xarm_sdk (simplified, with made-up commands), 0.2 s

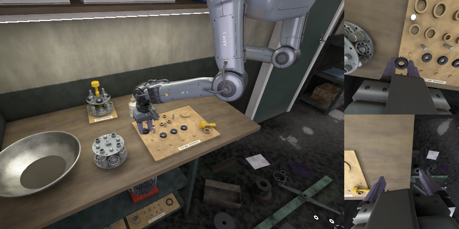R 273 -281 1001, 0 0 -100, 0 -100 0, 94. L 248 345 916, 0 0 -100, -16 -99 0, 36. Base. Camera -345 695 1519, 60 -53 -60, -63 -77 4
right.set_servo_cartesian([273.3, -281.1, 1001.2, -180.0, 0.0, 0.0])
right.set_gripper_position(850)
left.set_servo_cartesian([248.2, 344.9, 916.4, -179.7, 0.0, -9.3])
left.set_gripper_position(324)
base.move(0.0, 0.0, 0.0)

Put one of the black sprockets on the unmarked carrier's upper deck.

right.set_servo_cartesian([273.6, -281.0, 1001.3, -180.0, 0.0, 0.0])
left.set_servo_cartesian([255.9, 389.4, 939.4, -179.7, 0.0, -9.8])
left.set_gripper_position(2)
base.move(-0.1, 0.0, 0.0)
